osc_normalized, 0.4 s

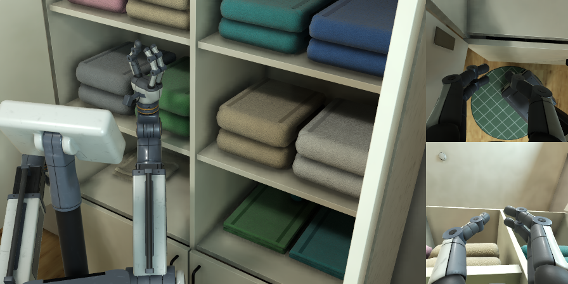R 304 -204 1537, -13 3 99, -79 -61 -8, 24, tips 0 -21 146, 12 20 146, -12 20 146. L 576 52 947, 26 -26 -93, -71 -71 0, 26, tips 0 22 145, 12 -21 147, -12 -21 147. Camera -979 -85 2026, 84 -20 -51, -21 -98 2

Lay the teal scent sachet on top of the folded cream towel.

[-0.304, -0.087, -0.050, -0.041, -0.274, -0.238, 0.61, 0.000, 0.000, 0.000, 0.000, 0.000, 0.000, 0.000, 0.000, 0.000, -0.001, -0.002, 0.001, 0.000, 0.000, 0.000, 0.58, 0.000, 0.000, 0.000, 0.000, 0.000, 0.000, 0.000, 0.000, 0.000]
